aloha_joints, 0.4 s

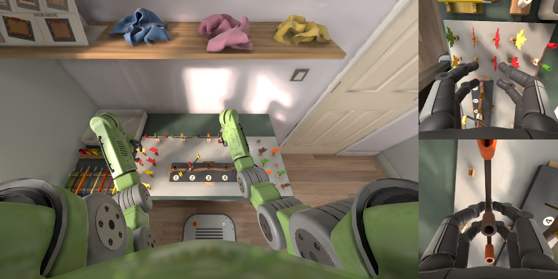R joints -12 13 26 60 136 118 -43, 570 -109 925, 8 -6 -100, -96 -26 -6, 6, tips 19 -10 145, 18 12 145, -18 4 146, -18 -5 146. L joints 28 -14 63 64 121 147 -88, 438 391 1014, 0 0 -100, 100 0 0, 34, tips 18 25 147, 18 -25 147, -18 -25 147, -18 25 147. Torso joints 846. Base. Head 0 57. Camera 103 2 1679, 54 0 -84, 0 -100 0
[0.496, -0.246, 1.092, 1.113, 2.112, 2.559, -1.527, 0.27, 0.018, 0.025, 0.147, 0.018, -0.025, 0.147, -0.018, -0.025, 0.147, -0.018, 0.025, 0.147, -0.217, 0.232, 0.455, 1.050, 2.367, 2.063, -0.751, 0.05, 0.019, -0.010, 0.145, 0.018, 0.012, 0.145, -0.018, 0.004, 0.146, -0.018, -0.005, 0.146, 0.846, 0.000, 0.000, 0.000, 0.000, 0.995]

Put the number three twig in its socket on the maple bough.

[0.496, -0.245, 1.090, 1.113, 2.113, 2.558, -1.526, 0.27, 0.018, 0.025, 0.147, 0.018, -0.025, 0.147, -0.018, -0.025, 0.147, -0.018, 0.025, 0.147, -0.326, 0.023, 0.621, 1.188, 2.277, 2.228, -1.056, 0.00, 0.019, 0.017, 0.130, 0.018, -0.025, 0.122, -0.018, -0.034, 0.117, -0.018, 0.032, 0.118, 0.845, 0.000, 0.000, 0.000, -0.001, 0.996]
